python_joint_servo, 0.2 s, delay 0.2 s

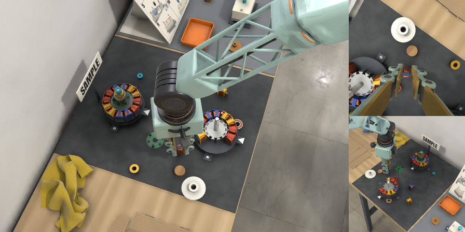R joints -16 54 82 0 44 -100, 909 250 67, 0 0 -100, 90 44 0, 21. Torso joints 165. Camera 731 649 1131, 19 -41 -89, -94 -33 -5
arm.servo_j([-0.277, 0.949, 1.424, 0.003, 0.765, -1.752])
arm.gripper.move(0.021)
torso.move(0.165)

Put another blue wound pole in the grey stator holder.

arm.servo_j([-0.270, 0.859, 1.511, 0.000, 0.769, -1.423])
arm.gripper.move(0.013)
